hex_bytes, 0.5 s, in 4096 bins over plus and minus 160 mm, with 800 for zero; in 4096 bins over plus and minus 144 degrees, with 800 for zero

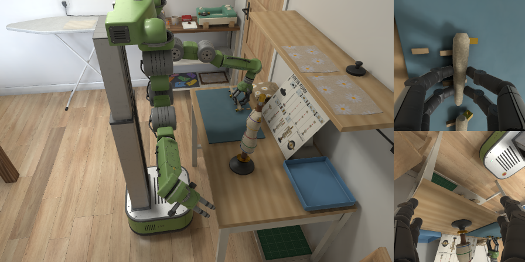R 1 928 628, 30 86 42, -75 -6 66, 126, tips 18 -74 147, 18 74 147, -18 74 147, -18 -74 147. L 267 1016 1409, -29 95 -8, -95 -30 -10, 16, tips 18 16 146, 18 -16 146, -18 -14 145, -18 14 146. Base. Camera 1049, 0 67 75, 100 -1 0

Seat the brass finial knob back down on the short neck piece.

80080080080080080000080080080080080080080080080080080080081F8B95B3800800800FD3800800800800800800800800800800800800800800800
